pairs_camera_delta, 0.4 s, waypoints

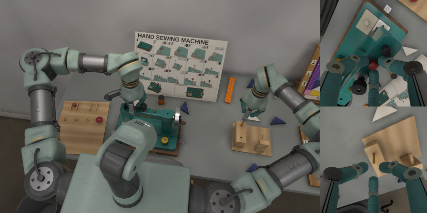R 359 32 1059, -1 56 83, 45 74 -50, 22, tips 0 -19 146, 17 10 146, -16 9 146. L -104 0 1016, -1 56 83, -84 -45 29, 20, tips 0 17 147, 16 -9 146, -16 -9 147. Base. Camera 1047, 1 -56 -83

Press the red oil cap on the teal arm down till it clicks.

R: position x=+0 y=+0 z=+0 rotation rx=+0.1 ry=+0.0 rz=+0.0 thumb thumb_x=+0 thumb_y=+0 thumb_z=+0 index index_x=-1 index_y=+0 index_z=+0 middle middle_x=+1 middle_y=+0 middle_z=+0 | L: position x=+1 y=-6 z=-10 grip=-9 thumb thumb_x=+0 thumb_y=-4 thumb_z=+0 index index_x=-3 index_y=+2 index_z=+0 middle middle_x=+4 middle_y=+2 middle_z=+0 | base forward=+0 left=+0 turn_left=+0.0
